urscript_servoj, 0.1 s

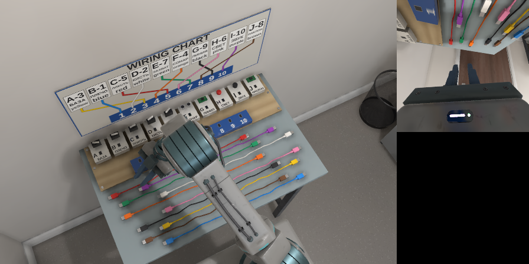R joints -23 45 -21 114 76 64 17, 486 211 152, -13 71 -70, -95 -29 -11, 22. Torso joints 591. Base. Camera 41 237 1358, 39 -20 -90, -44 -90 1
servoj([-0.4071, 0.7858, -0.3589, 1.9874, 1.3232, 1.1099, 0.2892])
rq_move(204)
set_torso([0.591])
set_base([0.000, 0.000, 0.0000])

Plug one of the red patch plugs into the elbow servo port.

servoj([-0.4110, 0.8900, -0.2633, 1.9158, 1.5066, 1.0697, 0.3561])
set_base([0.000, 0.000, 0.0004])
